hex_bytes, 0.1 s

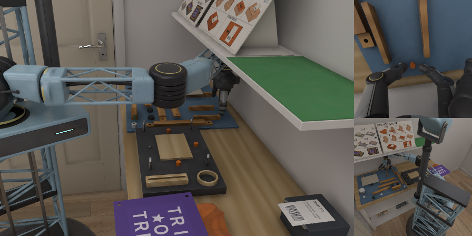R 226 584 1287, 0 100 0, 6 0 100, 26, tips 0 -26 176, 30 124 157, 0 24 178, -30 125 157. Base. Camera 621, 2 45 89, 100 -4 0

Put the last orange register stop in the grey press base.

7FD80980F800800800D6F8008107FE8008008008007E37FE800800800800800800
